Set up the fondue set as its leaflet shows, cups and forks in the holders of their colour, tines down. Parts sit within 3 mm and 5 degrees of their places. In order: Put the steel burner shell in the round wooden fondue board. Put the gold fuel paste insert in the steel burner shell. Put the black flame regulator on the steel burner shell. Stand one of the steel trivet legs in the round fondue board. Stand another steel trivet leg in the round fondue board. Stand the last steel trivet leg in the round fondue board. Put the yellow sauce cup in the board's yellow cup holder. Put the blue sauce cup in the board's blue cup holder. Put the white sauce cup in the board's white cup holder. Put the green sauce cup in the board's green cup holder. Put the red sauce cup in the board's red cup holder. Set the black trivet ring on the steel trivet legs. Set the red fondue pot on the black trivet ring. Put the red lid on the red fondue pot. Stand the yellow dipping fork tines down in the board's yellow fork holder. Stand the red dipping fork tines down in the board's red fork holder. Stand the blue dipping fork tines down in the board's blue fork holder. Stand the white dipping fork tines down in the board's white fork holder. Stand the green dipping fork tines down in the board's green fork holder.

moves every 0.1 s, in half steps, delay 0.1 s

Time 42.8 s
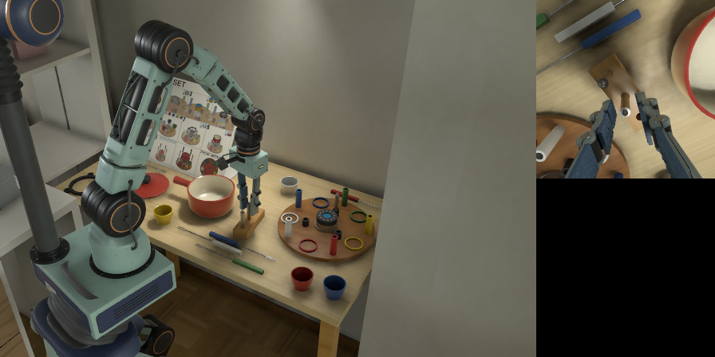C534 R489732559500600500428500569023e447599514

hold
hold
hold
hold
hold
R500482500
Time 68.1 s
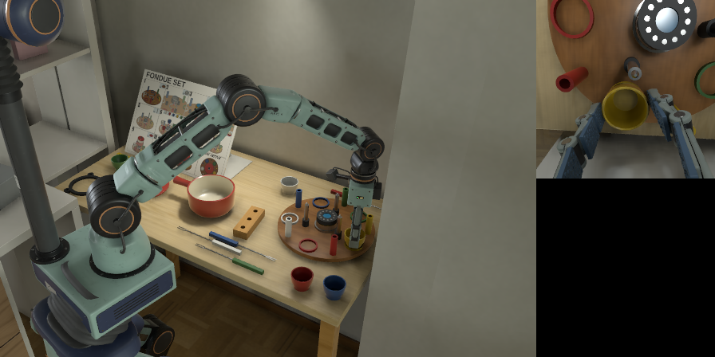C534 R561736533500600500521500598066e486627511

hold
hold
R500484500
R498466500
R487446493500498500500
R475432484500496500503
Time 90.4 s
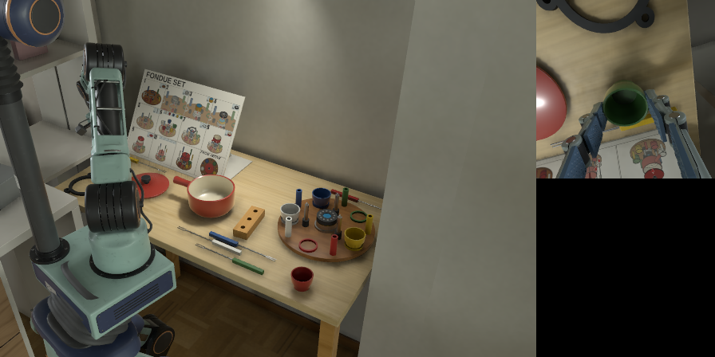C534 R378739635512598518417500556053e402625556

R504464499
R514436495
R523416491500502500500
R541408485
R557412479498502500500
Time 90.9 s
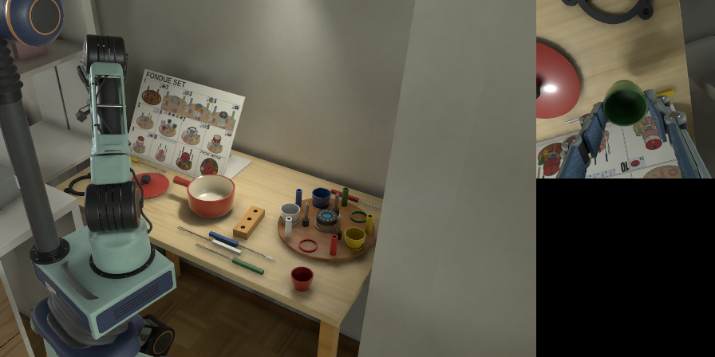C534 R383722633512598518417499556053e406615548

R568424474
R578430470498502500500
R584440467500504500500
R589448466
R593454467
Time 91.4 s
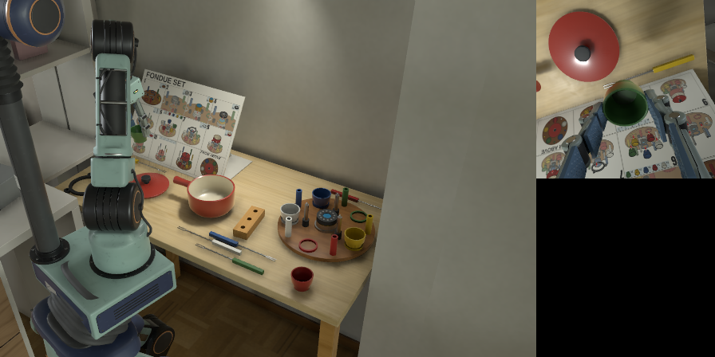C534 R404704625512598518419499558053e417603534

R593458465498502500500
R596466464
R598470463499502498500
R597474464499502498500
R599476465498504500500
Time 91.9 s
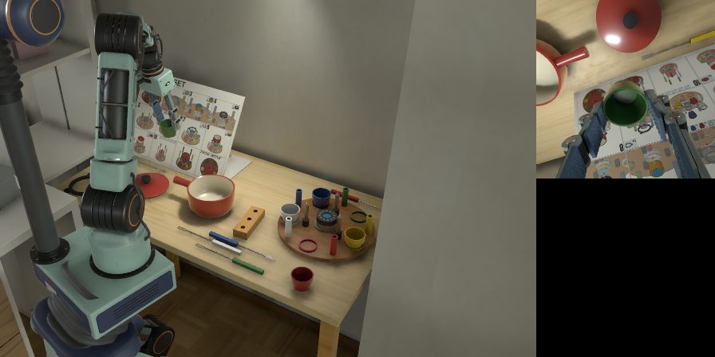C534 R431694615513598517419500559053e424596521

R600480463
R602482462
R602486462500502498500
R600490463
R602492462499502498500
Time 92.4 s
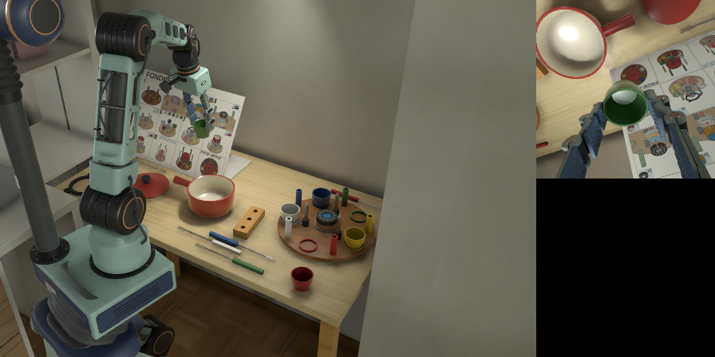C534 R458690605513598517421500561053e429594513

R602492462498504500500
R604496462
R602498462
R602502462500502498500
R600504461
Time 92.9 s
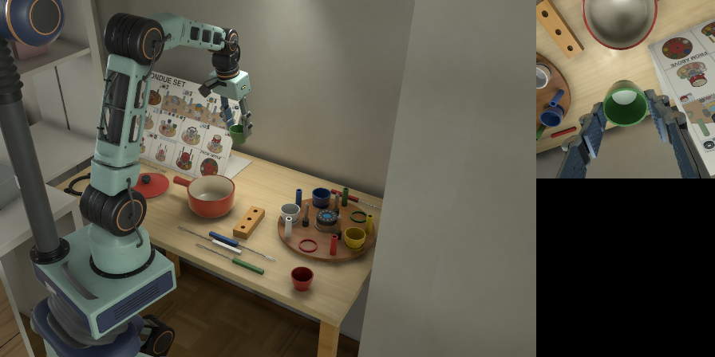C534 R486689595513598516422500562053e435594511

R602506462500502498500
R602508462
R602512463500502500500
R600516463500504500500e553518503
R600518461
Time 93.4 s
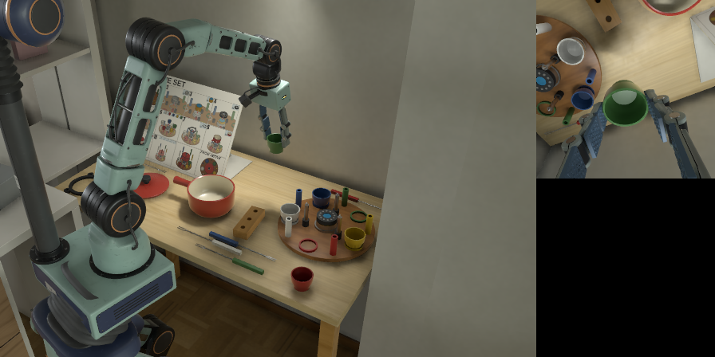C534 R513692584513598516423500564053e447598512

R598520461500502498500
R598524463
R598530463500502498500
R597534464500504498500
R595538466
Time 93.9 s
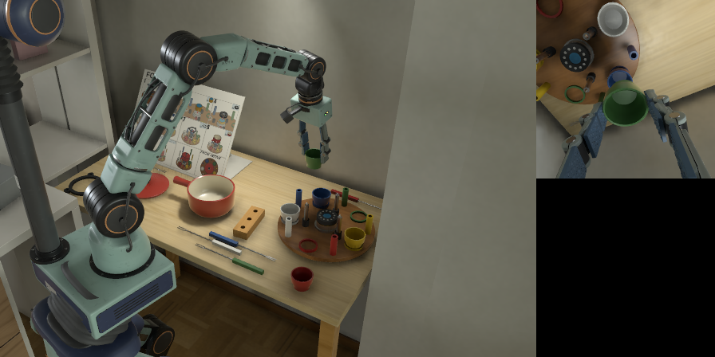C534 R540699574513598516424500565053e463606513

R591544465
R586552468500502498500
R582562469
R573572473500502498500
R559580478500502498500
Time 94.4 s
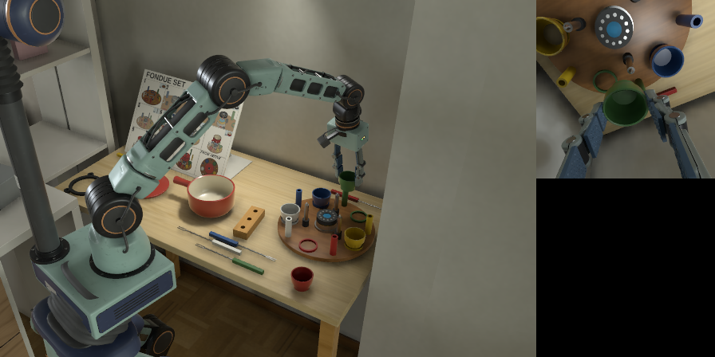C534 R563715565513598515425500566053e480621515

R541582485500502498500
R523568491
R511546497
R502520500
hold
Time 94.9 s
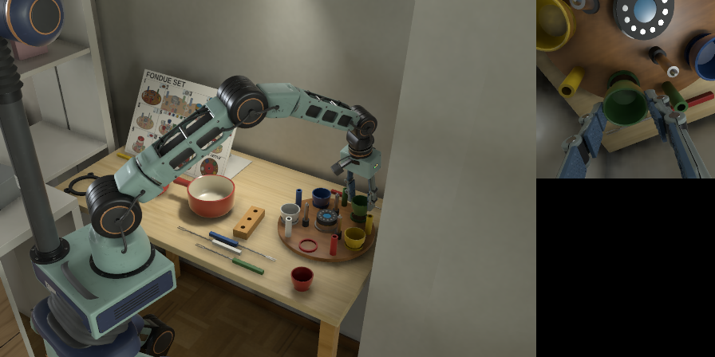C534 R569730563514598515426500567053e487630515

hold
hold
R499508498505500497500
R497514495510500492500
R497512495
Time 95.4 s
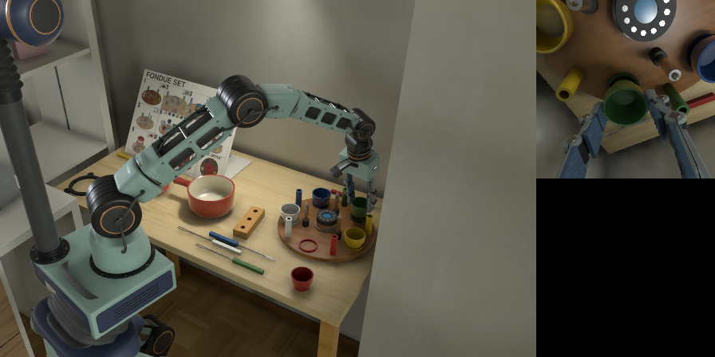C534 R569732563517597519426500567053e486628514

R498506500
R500504502
R498504500
R499502498
hold
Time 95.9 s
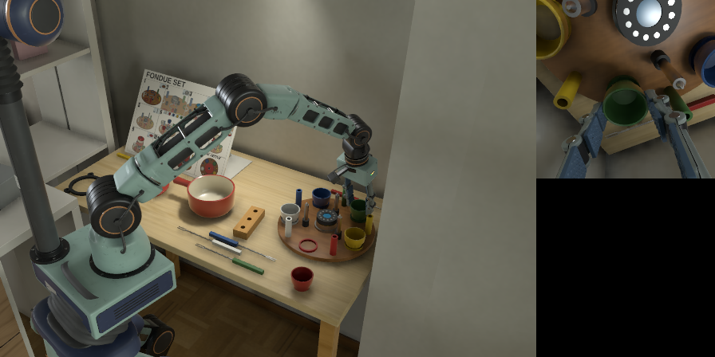C534 R569734562518596519426500567053e486628513

R500502500497500503500
R501504502495500505500
R503508503495500505500
R503510503495500503500
hold
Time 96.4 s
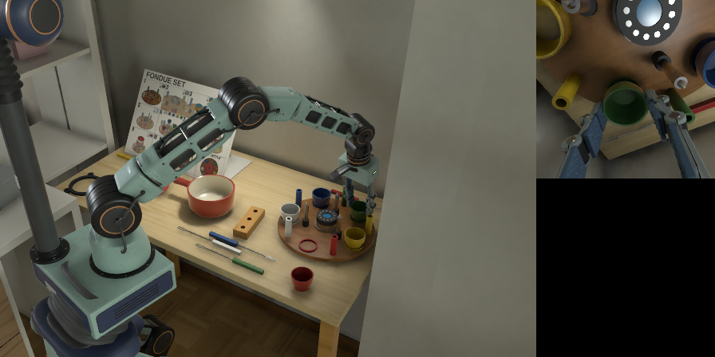C534 R569735563514598516426500567053e487631515

hold
R500502500500500500500
hold
R500502500500500502512
hold
hold
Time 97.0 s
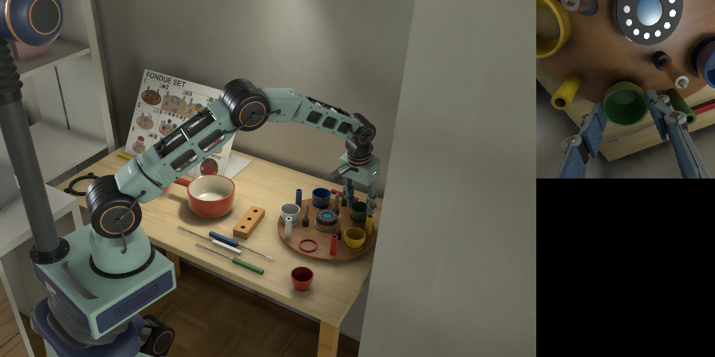C534 R569735563513598515426500567061e488632516

hold
hold
hold
R500484500
R499464498
R499442481498506500500
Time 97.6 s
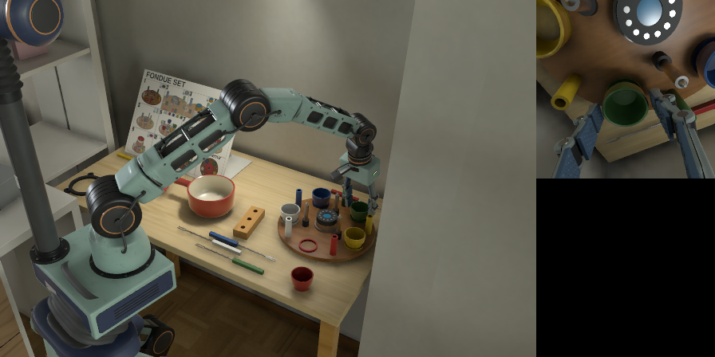C534 R569733563513598515426500567066e487630515

R496432458497514503503
R483436436497518505503
R466450420495518505504
R454464412494518507500
R448474411494518507503
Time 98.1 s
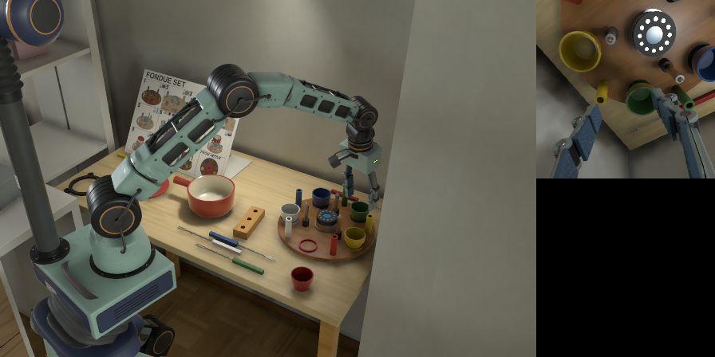C534 R564717548513599510435500576069e478616508

R444484410494520507500
R442490411496518507500
R440500411496518509500
R437504412496520509505
R436510416496518507500
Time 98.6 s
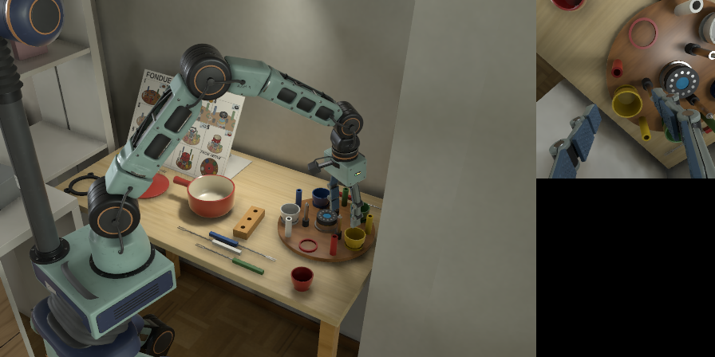C534 R548715523508600505450500586074e466604499

R434518416494518507500
R433528420496518509500
R434536426496518509500
R439546439496518507500
R445556455497518505500
